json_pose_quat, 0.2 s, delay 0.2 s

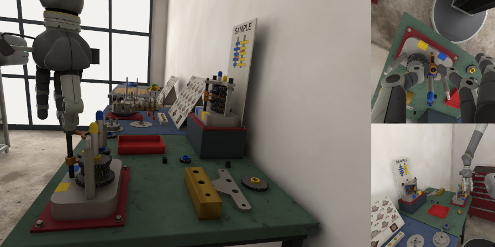R 300 -211 171, -2 3 -100, -31 95 4, 12, tips 0 -19 175, 30 95 176, 0 17 178, -30 95 176. Base. Camera 356 -711 300, 37 89 -25, 93 -37 8
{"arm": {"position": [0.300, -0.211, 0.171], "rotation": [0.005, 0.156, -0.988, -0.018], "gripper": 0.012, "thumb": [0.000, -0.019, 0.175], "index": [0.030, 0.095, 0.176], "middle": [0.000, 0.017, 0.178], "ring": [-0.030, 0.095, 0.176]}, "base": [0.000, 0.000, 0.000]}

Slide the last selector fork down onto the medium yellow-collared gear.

{"arm": {"position": [0.302, -0.209, 0.127], "rotation": [0.003, 0.140, -0.990, -0.018], "gripper": 0.001, "thumb": [0.000, 0.004, 0.165], "middle": [0.000, -0.018, 0.160]}}
